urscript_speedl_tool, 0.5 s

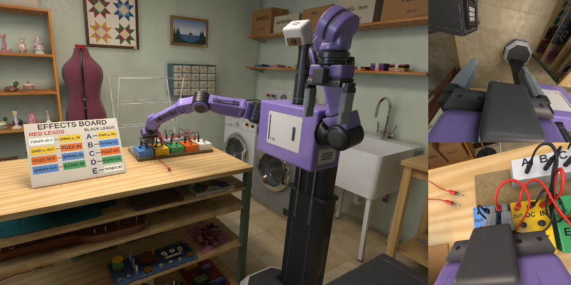R -402 463 1686, -36 73 58, 85 0 52, 12. L 283 110 706, 0 100 0, -50 0 86, 94. Base. Camera 1413, 1 26 97, 100 -3 0

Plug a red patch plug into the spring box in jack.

speedl(in_tool([0.002, -0.003, -0.005, -0.19, 0.01, 0.21]), a=5) # right
rq_move(255) # right
speedl(in_tool([0.000, 0.000, 0.000, 0.00, 0.00, 0.00]), a=5) # left
rq_move(0) # left
set_base([0.000, 0.000, 0.000])
